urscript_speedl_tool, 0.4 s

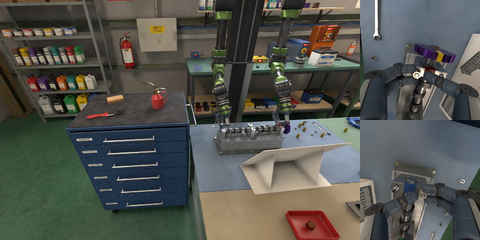R 259 648 894, 0 100 1, -34 -1 94, 7, tips 0 -11 129, 12 12 130, -12 13 131. L 630 648 915, 0 100 1, 21 1 -98, 12, tips 0 15 129, 12 -15 131, -12 -12 129. Base. Camera 802, -1 56 83, 100 2 0

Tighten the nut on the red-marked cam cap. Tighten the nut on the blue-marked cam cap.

speedl(in_tool([-0.009, 0.008, -0.002, 0.01, 0.01, -2.06]), a=5) # right
rq_move(226) # right
set_thumb([0.000, -0.004, 0.000]) # right
set_index([0.000, 0.006, -0.002]) # right
set_middle([0.000, 0.003, -0.003]) # right
speedl(in_tool([0.008, -0.007, -0.005, 0.00, -0.01, -2.10]), a=5) # left
rq_move(222) # left
set_thumb([0.000, 0.000, 0.000]) # left
set_index([0.000, -0.002, -0.002]) # left
set_middle([0.000, 0.002, 0.001]) # left
set_base([0.000, 0.000, 0.000])
